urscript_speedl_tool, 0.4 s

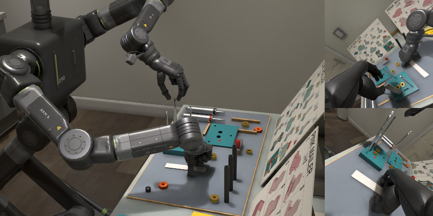R 52 817 1182, 0 100 0, 29 0 96, 20, tips 17 22 107, 17 72 108, 6 44 74, -10 40 66, -21 39 60. L 2 631 1343, 10 99 2, -95 9 28, 20, tips 16 -29 124, 24 -64 125, 7 -64 125, -10 -40 66, -21 -39 60. Base. Camera 821, -3 45 89, 100 6 0

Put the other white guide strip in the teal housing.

speedl(in_tool([-0.001, 0.001, 0.001, 0.00, 0.00, 0.00]), a=5) # right
rq_move(224) # right
set_thumb([0.003, 0.009, 0.000]) # right
set_index([0.002, -0.017, -0.001]) # right
set_middle([0.000, 0.000, 0.000]) # right
set_ring([0.000, 0.000, 0.000]) # right
set_little([0.000, 0.000, 0.000]) # right
speedl(in_tool([0.000, 0.000, 0.000, 0.00, 0.00, 0.00]), a=5) # left
rq_move(202) # left
set_thumb([0.000, 0.000, 0.000]) # left
set_index([0.000, 0.000, 0.000]) # left
set_middle([0.000, 0.000, 0.000]) # left
set_ring([0.000, 0.000, 0.000]) # left
set_little([0.000, 0.000, 0.000]) # left
set_base([0.000, 0.000, 0.000])
